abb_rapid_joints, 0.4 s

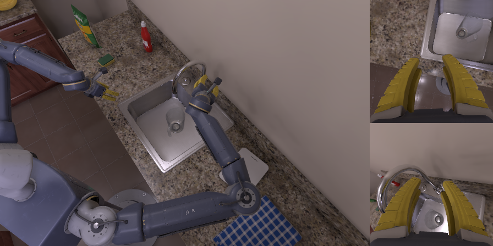R joints 90 55 -82 112 60 -64 -70, 741 -272 1217, 87 19 -45, -7 -85 -51, 49. L joints 113 44 -108 133 -132 87 58, 524 169 1126, 46 -8 -88, -17 -99 0, 52. Camera 138 -477 2006, 41 23 -88, 47 -88 -1
T_ROB_R: MoveAbsJ [90.2,55.3,-82.4,111.7,60.3,-63.8,-69.5], vmax, fine, tool0;
T_ROB_R: g_MoveTo 48.9;
T_ROB_L: MoveAbsJ [113.4,43.6,-107.5,133.3,-132.1,86.9,58.0], vmax, fine, tool0;
T_ROB_L: g_MoveTo 51.7;

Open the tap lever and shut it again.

T_ROB_R: MoveAbsJ [93.6,44.0,-91.9,104.0,72.0,-83.0,-75.5], vmax, fine, tool0;
T_ROB_R: g_MoveTo 48.2;
T_ROB_L: MoveAbsJ [113.4,43.7,-107.5,133.4,-132.2,86.8,58.1], vmax, fine, tool0;
T_ROB_L: g_MoveTo 51.0;
